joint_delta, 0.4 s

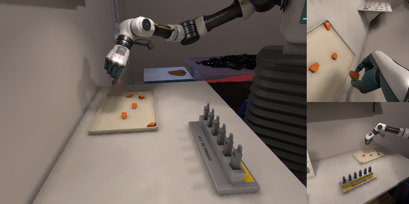R joints 18 63 82 72 -60 -52, 500 -601 132, 24 -33 -91, 82 58 1, 8, tips 15 30 124, 15 61 125, 6 45 63, -10 42 56, -22 42 51. Torso joints 329. Base. Camera 961 -76 366, -72 -53 -44, -58 82 -4

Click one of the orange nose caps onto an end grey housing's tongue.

R497505496510505495492t501514496i502486495m500500500r500500501l501499500 B570551502
